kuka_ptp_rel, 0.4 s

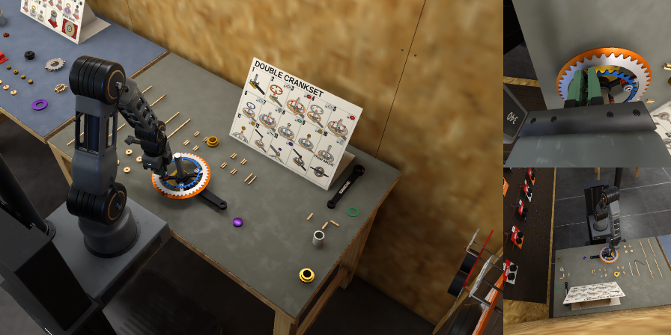R joints -16 20 141 0 19 -92, 335 78 75, 0 0 -100, 95 32 0, 8. Torso joints 584. Base. Camera -278 -723 1273, 51 36 -78, 58 -82 0

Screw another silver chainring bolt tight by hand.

PTP_REL {A1 0.21, A2 0.85, A3 -1.60, A4 -0.32, A5 1.13, A6 26.84}
GRIP(0.3)
